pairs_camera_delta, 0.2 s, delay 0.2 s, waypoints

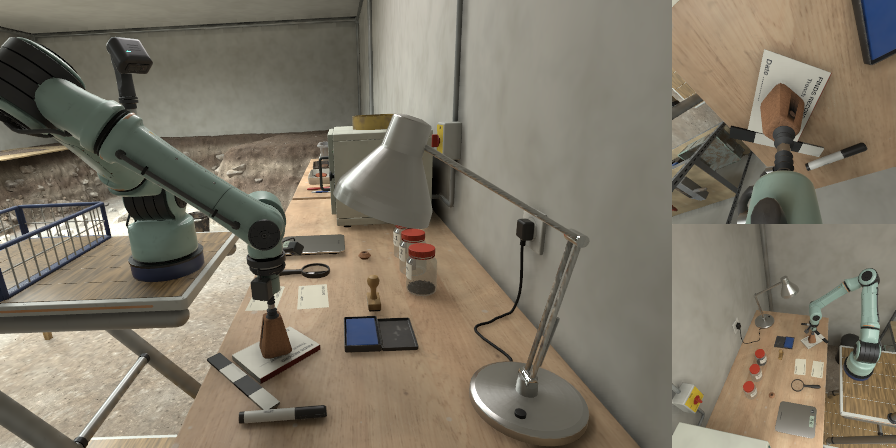R -121 176 754, 5 95 30, 96 4 -27, 40. Camera 469, -5 -96 -29

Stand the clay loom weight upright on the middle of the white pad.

position x=+0 y=-35 z=-12 rotation rx=-0.1 ry=-0.1 rz=+0.0
